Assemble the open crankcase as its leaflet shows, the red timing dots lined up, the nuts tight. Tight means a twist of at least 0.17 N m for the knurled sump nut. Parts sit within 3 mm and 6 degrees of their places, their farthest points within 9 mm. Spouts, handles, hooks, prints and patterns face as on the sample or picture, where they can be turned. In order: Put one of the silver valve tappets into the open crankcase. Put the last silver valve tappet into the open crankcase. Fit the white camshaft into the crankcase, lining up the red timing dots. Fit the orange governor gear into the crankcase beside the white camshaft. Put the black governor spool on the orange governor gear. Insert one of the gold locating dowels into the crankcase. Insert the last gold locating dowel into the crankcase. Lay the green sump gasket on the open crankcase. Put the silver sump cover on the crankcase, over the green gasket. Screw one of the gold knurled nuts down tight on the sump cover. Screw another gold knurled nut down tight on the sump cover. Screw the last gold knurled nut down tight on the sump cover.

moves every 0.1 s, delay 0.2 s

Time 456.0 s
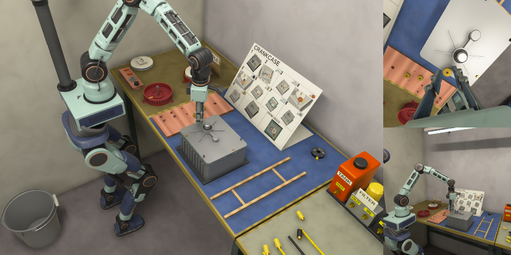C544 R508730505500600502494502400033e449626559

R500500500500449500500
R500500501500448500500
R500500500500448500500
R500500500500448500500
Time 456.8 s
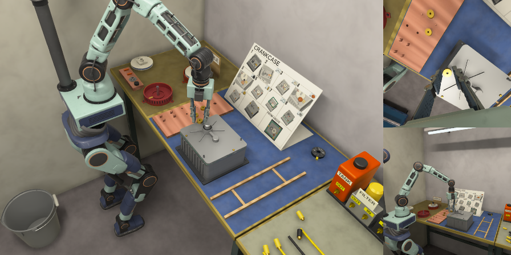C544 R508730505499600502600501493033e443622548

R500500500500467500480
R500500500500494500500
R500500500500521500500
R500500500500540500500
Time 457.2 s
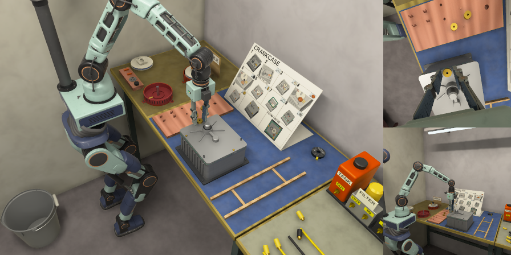C544 R508730505499600501584500555033e442621545

R500500500500549500500e505503511
R500500500500551500500
R500500500500552500500
R499500500500553500500
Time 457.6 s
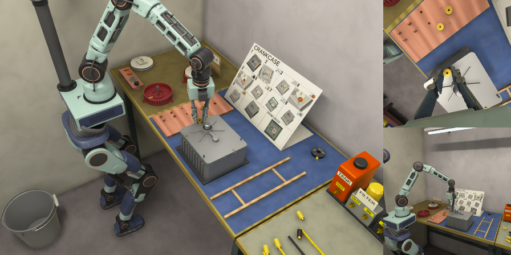C544 R508730505499600502600501508023e443622548

R499500500500552500500e506503514
R499500500500552500500
R499499500500552500500
R499499500500553500500
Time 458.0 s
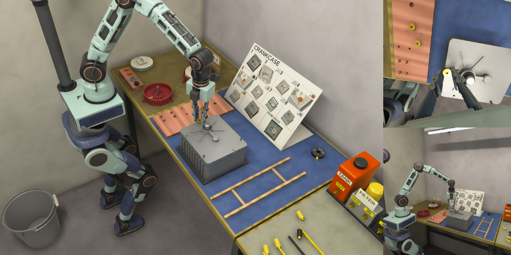C544 R508730505499600502577502436023e446623552

R499499500500552500500
R499499500500552500500e508508517
R499499501500553500500
R499499501500553500500
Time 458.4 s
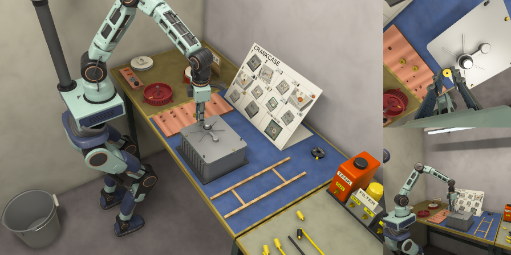C544 R509730505500600502510502401023e448625558

R499499501500552500500
R499499501500551500500
R499499501500552500500e511513518
R499498501500552500500
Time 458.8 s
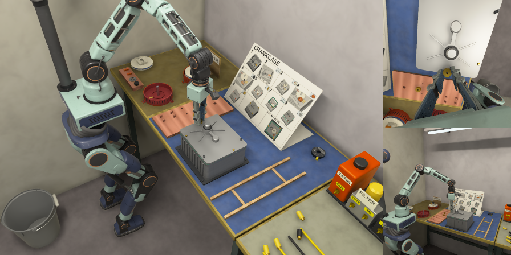C544 R509730505500600502436502423023e452629564

R499498501500552500500
R499498501500552500500
R499498501500552500500e512517515
R499498501500552500500
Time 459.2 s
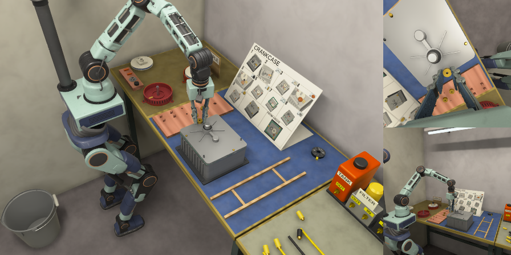C544 R508731505500600501401500490023e457635571

R499498501500552500500
R499498501500552500500e511519513
R499498501500551500500
R500498501500546500500
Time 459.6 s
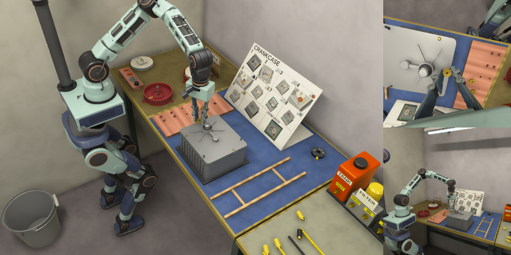C544 R508731505500600501422499562023e462642577

R500498501500538500500
R500498501500524500500
R499498501500511500500
R499498501
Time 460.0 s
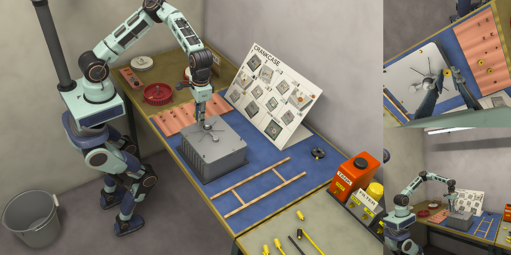C544 R508731505499600501474499596023e466648580

hold
R499498501500503500512
hold
hold
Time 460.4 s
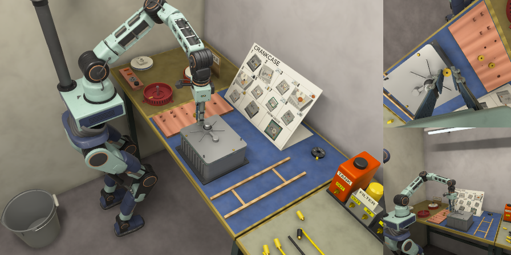C544 R509731505500600501481499598023e466649580

hold
hold
hold
R500496500
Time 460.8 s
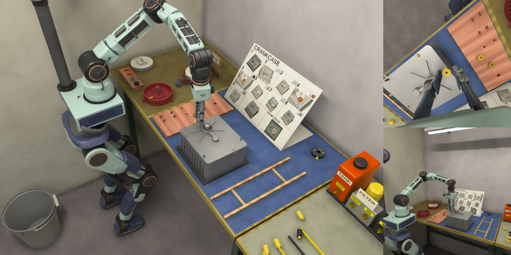C544 R508730505500600501483499599035e466649581

R500492500500499500500
R499488503500496500500e497497503
R499488506500493500500
R499492512500488500500
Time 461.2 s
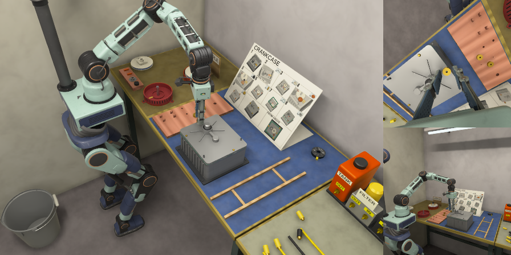C544 R508728505500600501482499598035e465648581

R498496515500484500500
R498499518500483500500
R498500519500482500500
R498502519499481500500
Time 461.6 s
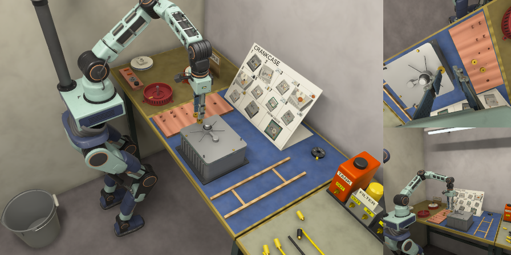C544 R508725511500600501463499593035e462645584

R498503518500481500500
R498506517500482501500
R498509515500482501500e492498508
R498512515500482500500e493499508
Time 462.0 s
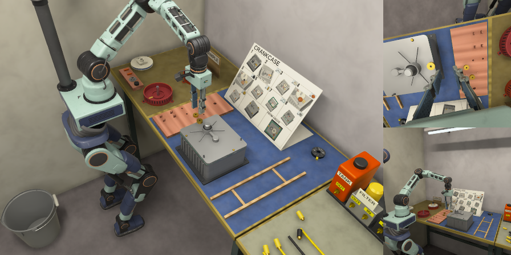C544 R507726519500600501439500579035e456642588

R499513515500482500500
R499513514500482500500
R499513514500482500500
R498512514500481500500
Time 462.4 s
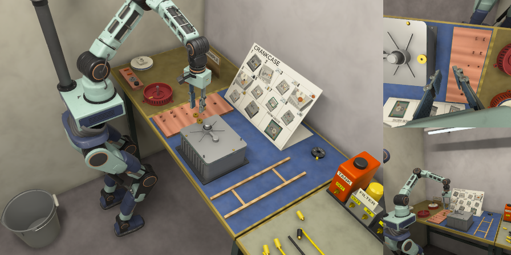C544 R506731525500600500420500560035e453640591

R498512514500482500500
R499513514500482500500
R499513514500482500500
R498513514500482500500e495499505
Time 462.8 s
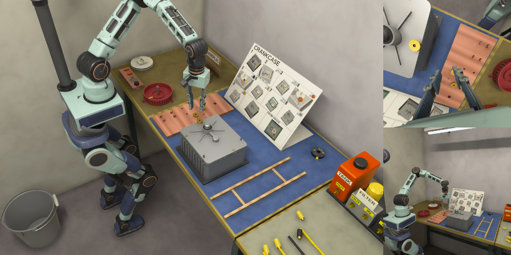C544 R505737531500600500407500536035e449638593

R498513514499482500500e495500505
R499513514499482500500e495498503
R499513513500484500500
R499513508500489500500
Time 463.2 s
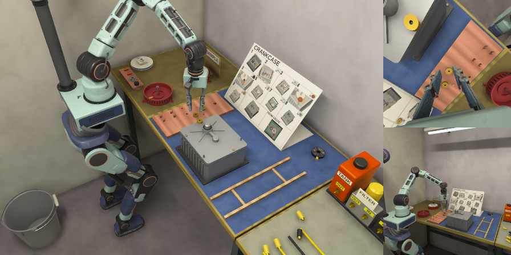C544 R505742538500600500400501509035e447637594

R499512505500493500500
R499509502
R500506501
hold
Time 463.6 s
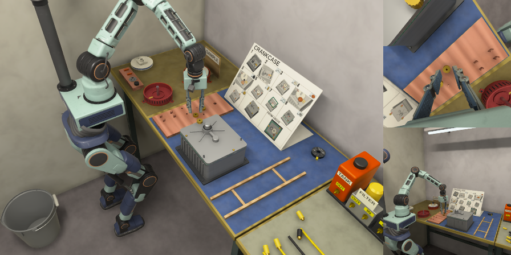C544 R504748541501600500400500493035e446637594

R500501500
hold
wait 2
R500502500
R501505500
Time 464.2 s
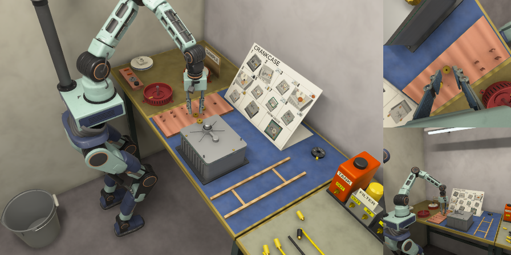C544 R504749541501600500400501494035e447638594

R501509499
R501512499
R501510500
R501506500
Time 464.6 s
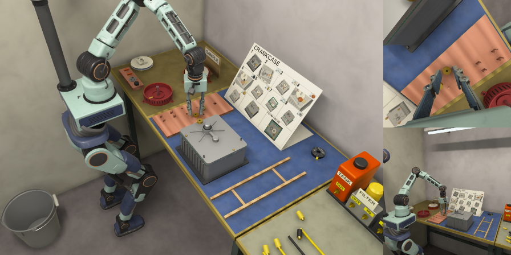C544 R504752541501600500400500493035e448638594

R500503500
hold
hold
R500500501500500500478
